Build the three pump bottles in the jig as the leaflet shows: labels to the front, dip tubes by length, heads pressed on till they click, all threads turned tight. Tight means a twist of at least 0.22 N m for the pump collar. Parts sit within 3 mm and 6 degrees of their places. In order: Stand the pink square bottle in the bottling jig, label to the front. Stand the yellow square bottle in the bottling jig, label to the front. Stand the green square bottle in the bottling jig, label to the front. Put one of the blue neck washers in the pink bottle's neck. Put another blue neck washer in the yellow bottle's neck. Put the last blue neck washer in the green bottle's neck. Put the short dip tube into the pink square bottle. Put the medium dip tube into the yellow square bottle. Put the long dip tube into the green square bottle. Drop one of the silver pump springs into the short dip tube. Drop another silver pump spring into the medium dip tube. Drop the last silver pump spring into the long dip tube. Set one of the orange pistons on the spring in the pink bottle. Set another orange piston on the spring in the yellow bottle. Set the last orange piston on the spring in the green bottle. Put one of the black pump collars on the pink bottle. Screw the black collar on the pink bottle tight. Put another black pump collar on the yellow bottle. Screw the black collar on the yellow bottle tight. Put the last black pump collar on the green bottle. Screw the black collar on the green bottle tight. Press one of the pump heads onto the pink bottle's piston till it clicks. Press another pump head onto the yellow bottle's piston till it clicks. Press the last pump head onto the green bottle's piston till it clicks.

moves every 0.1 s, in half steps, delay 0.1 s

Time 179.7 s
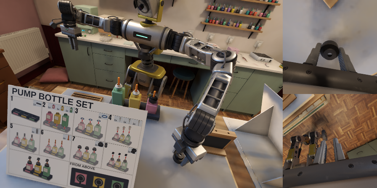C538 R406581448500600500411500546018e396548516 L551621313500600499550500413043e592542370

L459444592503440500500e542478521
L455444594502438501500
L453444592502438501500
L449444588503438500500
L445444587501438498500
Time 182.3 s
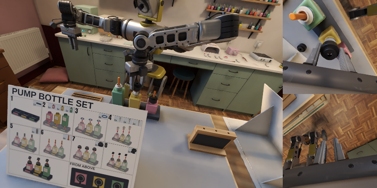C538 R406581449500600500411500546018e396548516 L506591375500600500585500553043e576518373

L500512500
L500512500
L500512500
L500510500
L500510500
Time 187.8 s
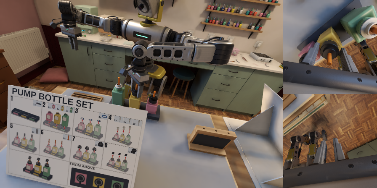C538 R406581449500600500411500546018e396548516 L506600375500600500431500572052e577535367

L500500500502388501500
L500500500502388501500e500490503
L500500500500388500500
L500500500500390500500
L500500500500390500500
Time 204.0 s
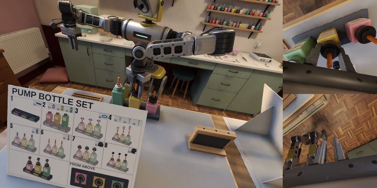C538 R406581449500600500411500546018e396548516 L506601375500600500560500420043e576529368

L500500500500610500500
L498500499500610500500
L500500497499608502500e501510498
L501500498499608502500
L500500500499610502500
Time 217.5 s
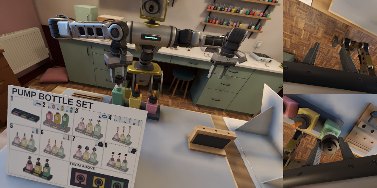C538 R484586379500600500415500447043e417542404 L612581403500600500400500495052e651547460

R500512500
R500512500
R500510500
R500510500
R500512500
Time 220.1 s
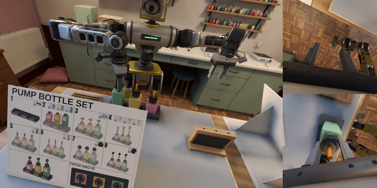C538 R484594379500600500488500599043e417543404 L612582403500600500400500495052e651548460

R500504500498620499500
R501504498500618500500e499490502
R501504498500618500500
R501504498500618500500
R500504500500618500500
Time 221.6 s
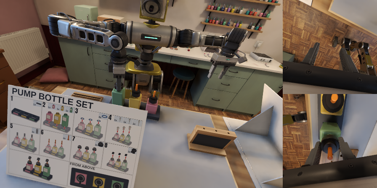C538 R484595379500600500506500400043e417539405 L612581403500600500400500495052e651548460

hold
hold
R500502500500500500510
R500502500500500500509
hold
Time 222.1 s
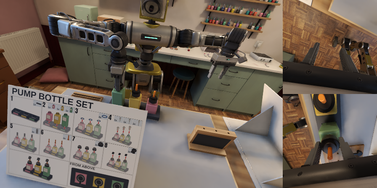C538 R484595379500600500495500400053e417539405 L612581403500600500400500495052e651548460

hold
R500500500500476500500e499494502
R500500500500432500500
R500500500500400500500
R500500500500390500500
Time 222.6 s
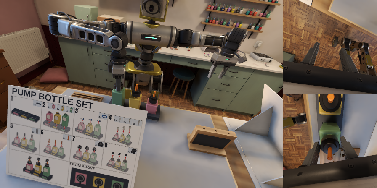C538 R484595379500600500529500404052e417539405 L612581403500600500400500495052e651547460

R498500499500388500500
R500500500500388500500e500502500
R500500500500390500500
R500500500499390502500
R500500500499390502500
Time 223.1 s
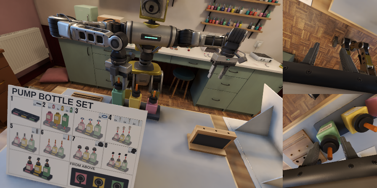C538 R484595378500600500597500477052e417541405 L612581403500600500400500495052e651548460

R500500500500388500500
R500500500500388500500e500502500
R500500500500390500500
R500500500500390500500
R500502500500388500500
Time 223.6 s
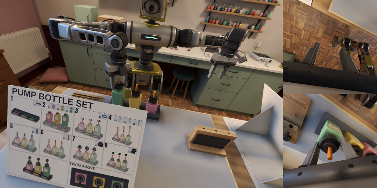C538 R484595379500600500568500573052e417543405 L612581403500600500400500495052e651547460

R500500500500388500500e500502500
R500500500502390501500
R500500500500390500500
R500500500500388500500
R500500500500388500500
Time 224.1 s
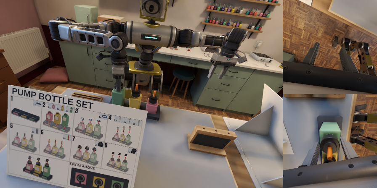C538 R484595379500600500470500595052e417544404 L612582403500600500400500495052e651547460

R500500500500390500500e500502500
R500500500500390500500
R500500500500388500500
R500500500500388500500e500502500
R500500500500390500500
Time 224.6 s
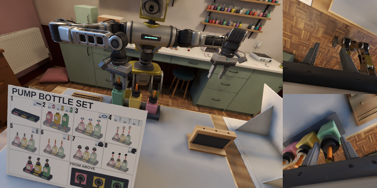C538 R484595379500600500402500521052e417545404 L612581403500600500400500495052e651547460

R500500500500414500500
R500500500500458500500
hold
hold
R500500500500502500487
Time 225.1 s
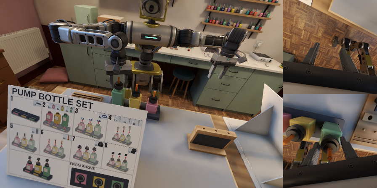C538 R484595378500600500404500472052e417546404 L612581403500600500400500495052e651547460

hold
hold
hold
R500500500500508500500
R500502500500546500495
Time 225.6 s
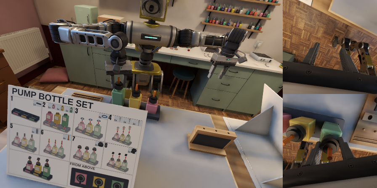C538 R484595378500600500404500472043e417546404 L612581403500600500400500495052e651547460

R500502500500588500500
R500502500500608500500e499492502
R500502500500610500500
R500502500500610500500
R500502500500612500500
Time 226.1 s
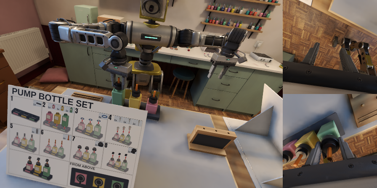C538 R484595378500600500417500555042e417545404 L612582403500600500400500495052e651548460

R500502500500612500500e499492502
R500502500500612500500
R500502500500612500500
R500502500500612500500
R500502500500610500500
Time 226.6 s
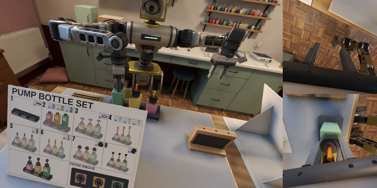C538 R484595379500600500507500600042e417544404 L612581403500600500400500495052e651548460

R500502500500610500500e499490502
R501502498500612500500
R501502498498612499500
R500502500498612499500
R500502500498612499500
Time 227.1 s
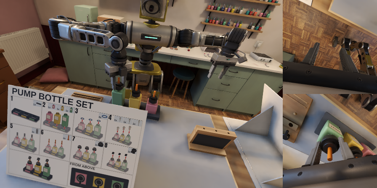C538 R484595379500600500590501543042e417542405 L612581403500600500400500495052e651547460

R501502498500612500500e499490502
R501502498500612500500
R501502498498612499500
R500502500498610499500
R500502500498610499500
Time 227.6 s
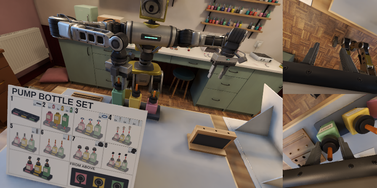C538 R484596379500600500582500443042e417541405 L612581403500600500400500495052e651548460

R501502498498612499500e497492503
R501502498498612499500
R501502498500604500500
R501502498500564500500
R500500500498522499500
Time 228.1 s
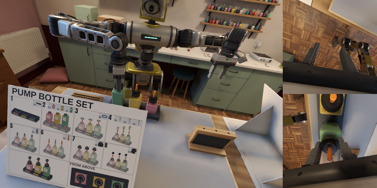C538 R484596379500600500498500400042e417539405 L612581403500600500400500495052e651548460

R500500500498504499500
hold
R501500498500500500510
hold
hold
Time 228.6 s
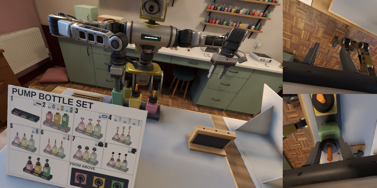C538 R484596379500600500494500400052e417539405 L612581403500600500400500495052e651548460

hold
R499500502500492500500
R500500500500452500500
R498500499500412500500e500500500
R498502499500394500500
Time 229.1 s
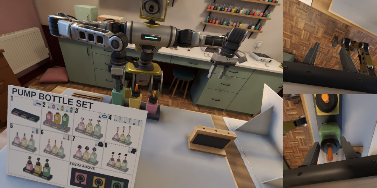C538 R484596379500600500518500402052e417540405 L612581403500600500400500495052e651548460

R500500500500390500500
R500500500500388500500
R500500500500388500500
R500500500500388500500e500502500
R500500500500388500500
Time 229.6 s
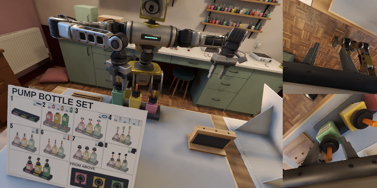C538 R484596378500600500594500467052e417541405 L612582403500600500400500495052e651548460

R500500500500390500500
R500500500500390500500
R500500500500388500500e500500500
R500500500500388500500
R500500500500388500500
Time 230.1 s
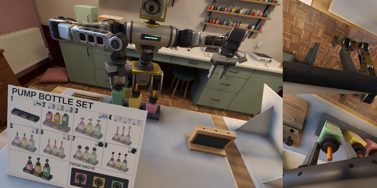C538 R484596378500600500576500565052e417542404 L612581403500600500400500495052e651547460

R500500500500388500500
R500500500500390500500
R500500500500390500500
R500500500500388500500e500502500
R500500500500388500500
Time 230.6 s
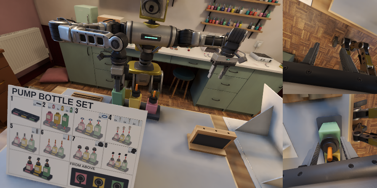C538 R484596378500600500481500598052e417544404 L612581403500600500400500495052e651548460

R500500500500388500500
R500502500500390500500e500502500
R500502500502390501500
R500500500500388500500
R500500500500388500500
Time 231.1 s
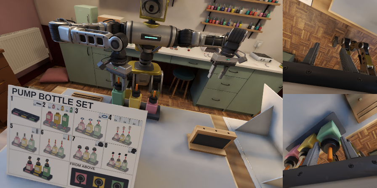C538 R484596378500600500405500532052e417546404 L612581403500600500400500495052e651547460

R499500502500396500500
R500500500500436500500
R500500500500478500500
hold
hold
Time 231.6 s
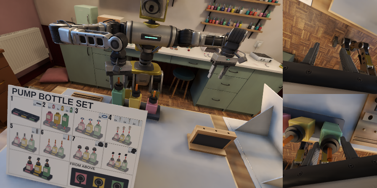C538 R484596378500600500404500472052e417547404 L612581403500600500400500495052e651547460

R500500500500500500486
hold
hold
hold
R500500500500508500494e503490500
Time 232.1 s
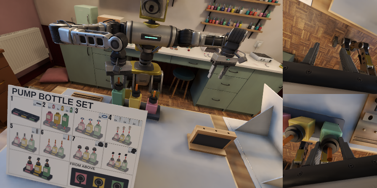C538 R484596379500600500404500472043e417547404 L612581403500600500400500495052e651547460

R500500500500548500500
R500500500500588500500
R500500500500606500500
R500500500500612500500
R500500500500612500500
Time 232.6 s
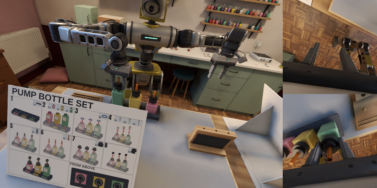C538 R484596378500600500411500546043e417545404 L612581403500600500400500495052e651548460

R500500500500612500500e499488502
R500500500500612500500
R500500500500610500500
R500500500500610500500
R500500500500612500500
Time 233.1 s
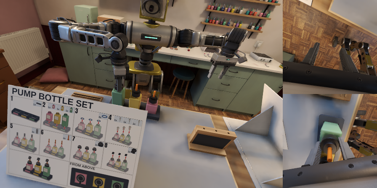C538 R484596378500600500496500600043e417544404 L612582403500600500400500495052e651547460

R500500500500612500500
R500500500500612500500e499492502
R500500500500612500500
R500500500500612500500
R500500500500612500500
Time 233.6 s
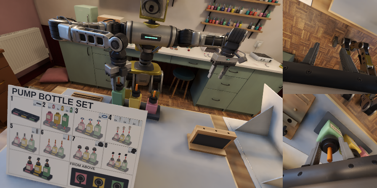C538 R484596378500600500579500561043e417543404 L612581403500600500400500495052e651547460

R500500500500612500500e499494502
R500500500500610500500
R500500500500610500500
R500500500500612500500e503492500
R501500498500612500500
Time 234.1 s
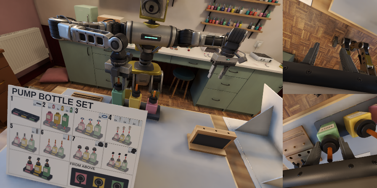C538 R484596379500600500588500452043e417541405 L612581403500600500400500495052e651548460

R501500498499612502500
R500500500497612500500
R500500500498612499500e496492505
R500500500498604499500
R501500498500564500500
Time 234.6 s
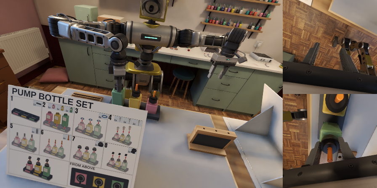C538 R484596379500600500504500400043e417540405 L612581403500600500400500495052e651548460

R501500498500522500500
hold
hold
R500500500498500499510
R500500500500500500509
hold
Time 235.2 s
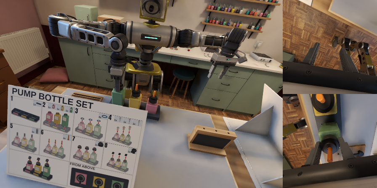C538 R484596378500600500494500400053e417540405 L612581403500600500400500495052e651548460

hold
R500500500498492499500
R500500500498454499500
R500500500500414500500
R500500500502396501500e501500498
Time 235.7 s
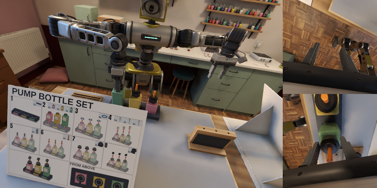C538 R484596378500600500518500402052e417541405 L612581403500600500400500495052e651548460

R500500500500392500500
R500500500500390500500
R500500500500390500500
R500500500500392500500
R500500500500392500500e500498500
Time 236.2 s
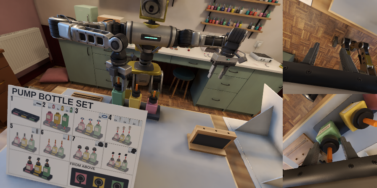C538 R484596378500600500593500464052e417542404 L612581403500600500400500495052e651548460

R500500500500392500500
R500500500500392500500
R500502500500390500500
R500500500498390499500
R500500500500392500500
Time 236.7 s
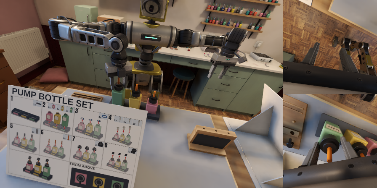C538 R484596378500600500579500562052e417543404 L612581403500600500400500495052e651548460

R500500500500392500500e500502500
R500500500500392500500
R499498502500392500500
R500500500500390500500
R500500500500390500500e500502500
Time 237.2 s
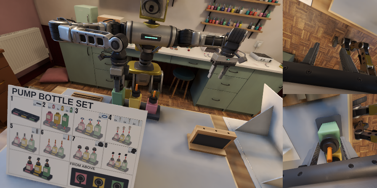C538 R484596379500600500488500599052e417545404 L612581403500600500400500495052e651547460

R500500500500392500500
R500500500500392500500
R500500500500392500500
R500500500500398500500e504498498
R500500500500436500500
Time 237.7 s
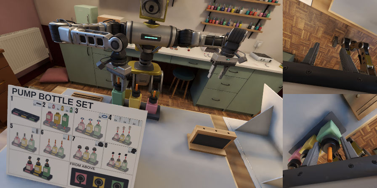C538 R484596379500600500409500542052e417545404 L612581403500600500400500495052e651548460

R500500500500478500500
hold
hold
R500500500500500500485
hold
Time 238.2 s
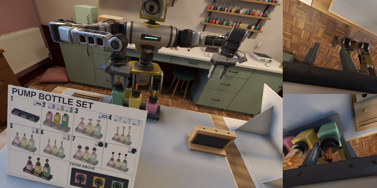C538 R484596379500600500403500524051e417545404 L612581403500600500400500495052e651548460

hold
hold
R500500500500526500492
R500500500500568500500
R500500500500596500500
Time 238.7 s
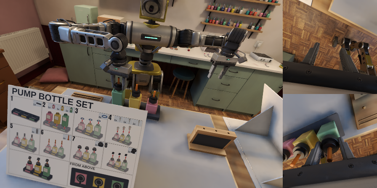C538 R484596379500600500411500546043e417545404 L612581403500600500400500495052e651548460

R500500500500606500500
R500500500500608500500e504492498
R500500500500608500500
R500500500500608500500
R500500500500608500500
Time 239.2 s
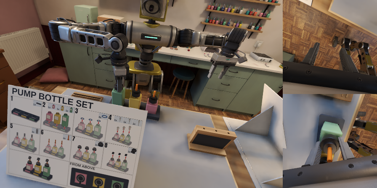C538 R484597378500600500492500600043e417544404 L612581403500600500400500495052e651547460

R500500500500608500500e499494502
R500500500500606500500
R500500500500606500500
R500500500500608500500
R500500500500608500500e499492502
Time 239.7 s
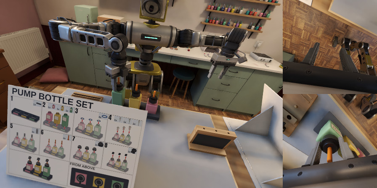C538 R484597378500600500580500560043e417543404 L612581403500600500400500495052e651548460

R500500500500608500500
R500500500500608500500
R500500500500608500500
R500500500500608500500e499494502
R500500500500608500500
